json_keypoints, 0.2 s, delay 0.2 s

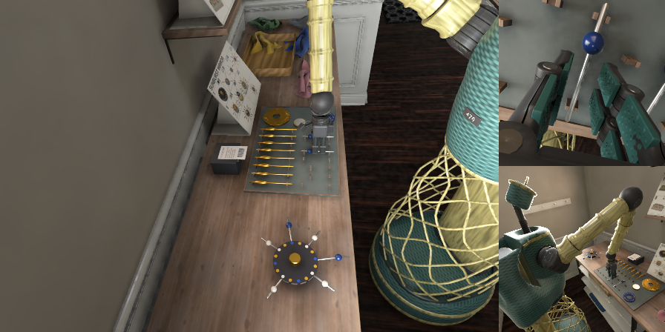R 517 -305 50, 0 0 -100, -35 -94 0, 29. Camera 869 554 966, -4 -68 -73, -97 20 -13
{"arm": {"points": [516.7, -304.6, 170.3, 525.8, -282.1, 50.2, 508.5, -327.9, 50.3]}}

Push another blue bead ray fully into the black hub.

{"arm": {"points": [516.4, -305.0, 151.5, 525.4, -282.4, 31.4, 508.1, -328.2, 31.5]}}
